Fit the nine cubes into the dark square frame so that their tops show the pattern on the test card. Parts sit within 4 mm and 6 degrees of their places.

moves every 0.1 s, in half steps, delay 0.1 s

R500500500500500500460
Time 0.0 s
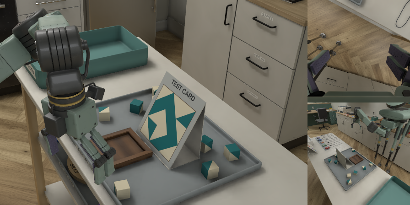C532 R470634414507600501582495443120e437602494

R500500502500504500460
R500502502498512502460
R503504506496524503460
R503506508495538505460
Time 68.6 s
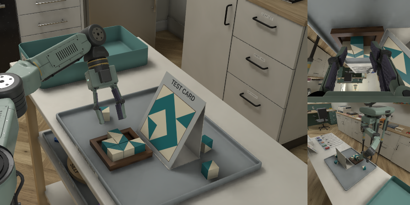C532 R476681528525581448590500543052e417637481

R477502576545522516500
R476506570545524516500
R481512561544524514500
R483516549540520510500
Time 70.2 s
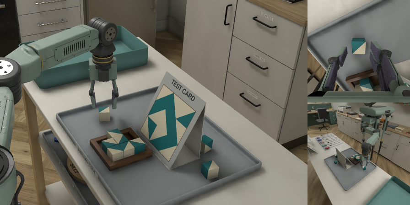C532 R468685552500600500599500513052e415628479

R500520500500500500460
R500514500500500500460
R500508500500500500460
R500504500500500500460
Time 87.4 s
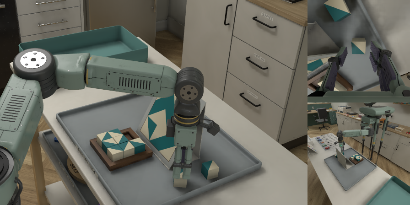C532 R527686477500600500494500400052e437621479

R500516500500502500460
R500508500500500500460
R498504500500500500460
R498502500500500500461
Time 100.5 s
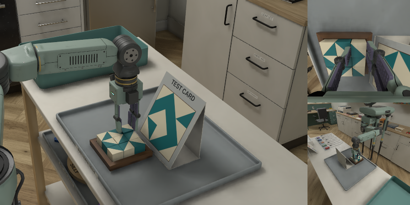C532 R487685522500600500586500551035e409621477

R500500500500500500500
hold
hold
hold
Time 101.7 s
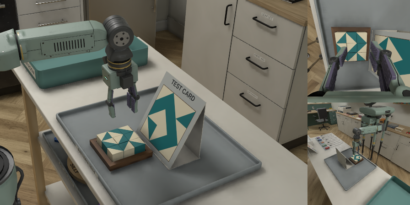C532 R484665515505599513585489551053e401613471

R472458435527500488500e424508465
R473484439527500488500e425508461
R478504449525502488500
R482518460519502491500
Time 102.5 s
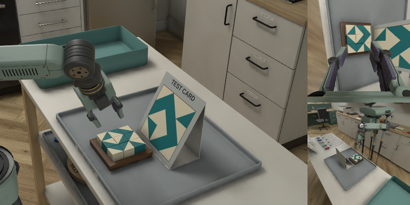C532 R476661496519588543582462542052e375615457

R500502500500500500500
hold
hold
hold
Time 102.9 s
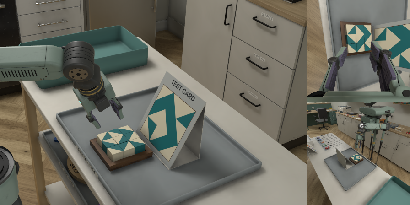C532 R476661496519588543582462542053e375615457

hold
hold
hold
hold
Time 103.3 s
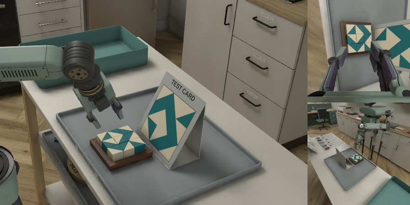C532 R476661496519588543582462542053e375615457

hold
hold
hold
hold
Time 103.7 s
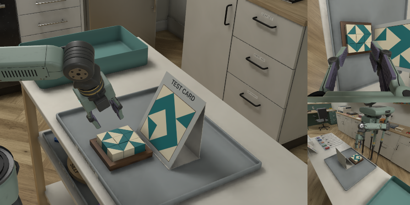C532 R476661496519588543582462542053e375615457

done
